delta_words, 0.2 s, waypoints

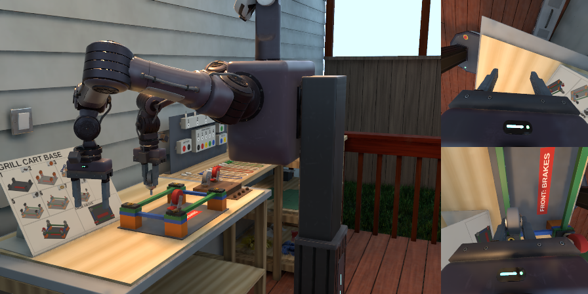R -250 413 1601, 1 100 0, 90 -1 -44, 29. L -349 369 1201, 0 100 0, -98 0 22, 70. Base. Camera 564, 0 18 98, 100 0 0

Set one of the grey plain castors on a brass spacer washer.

R left 53 up 5 near 69 tipnear 1 cw 1 close 4 L near 1 ccw 1 B500500500
